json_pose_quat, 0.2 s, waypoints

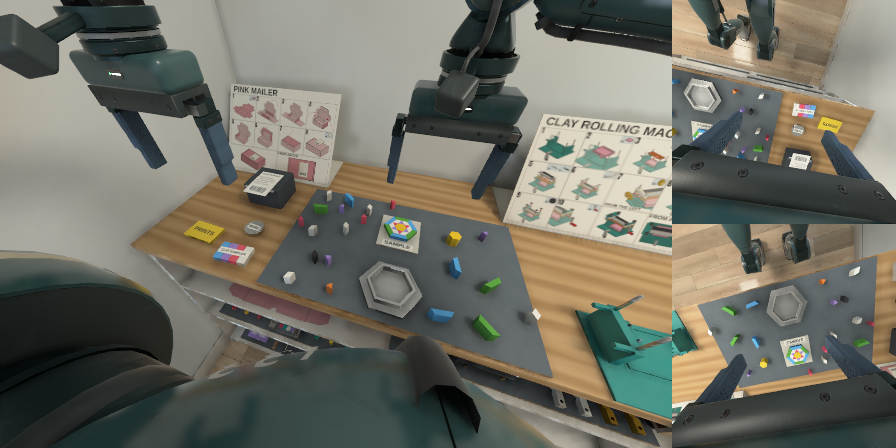R 416 -18 289, 0 0 -100, 0 100 0, 110. L 293 296 323, 0 0 -100, 0 100 0, 110. Base. Camera 106 27 476, 67 23 -70, 33 -95 0
{"right": {"position": [0.416, -0.018, 0.289], "rotation": [0.000, 0.000, 1.000, 0.000], "gripper": 0.110}, "left": {"position": [0.293, 0.296, 0.323], "rotation": [0.000, 0.000, 1.000, 0.000], "gripper": 0.110}, "base": [0.000, 0.000, 0.000]}

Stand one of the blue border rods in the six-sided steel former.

{"right": {"position": [0.416, -0.018, 0.249]}, "left": {"position": [0.293, 0.296, 0.282]}}
